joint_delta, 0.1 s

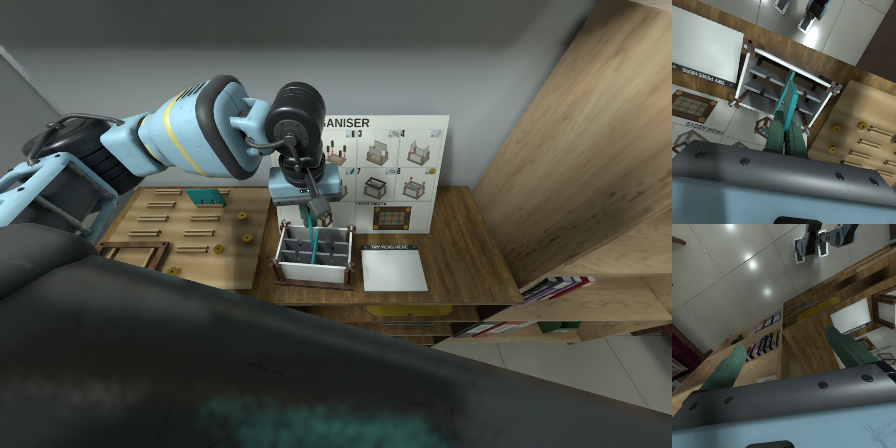R joints 18 120 29 130 -50 90 -132, 290 -321 359, 0 0 -100, 0 100 0, 110. L joints 98 37 -76 118 -93 101 -79, 402 141 175, 0 1 -100, -36 93 1, 4. Torso joints 471. Base. Head 15 53. Camera 142 19 541, 58 15 -80, 26 -97 0

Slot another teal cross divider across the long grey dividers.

R499500499500499499500500 L504448489477494494449496 B500500500
